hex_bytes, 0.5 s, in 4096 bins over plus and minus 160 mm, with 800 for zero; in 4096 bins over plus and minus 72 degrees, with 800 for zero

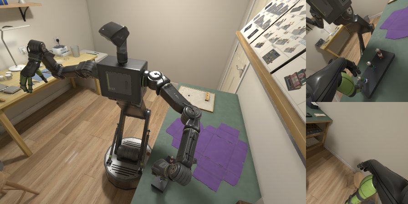R -647 494 759, 0 100 0, -23 0 -97, 96, tips 15 -12 123, 21 106 124, 4 106 125, -13 107 122, -28 104 102. L 91 742 381, 0 100 0, 57 0 -82, 26, tips 14 -24 124, 24 -65 125, 6 -65 125, -10 -41 64, -22 -39 58. Base. Camera 835, 4 60 80, 100 -6 0

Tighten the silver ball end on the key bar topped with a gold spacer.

7FF7FA7FF80080080000080080080080080080080080080080080080080080080080E7D76DF800800800C338057EF80280080080080080080080080080D800800800800800800
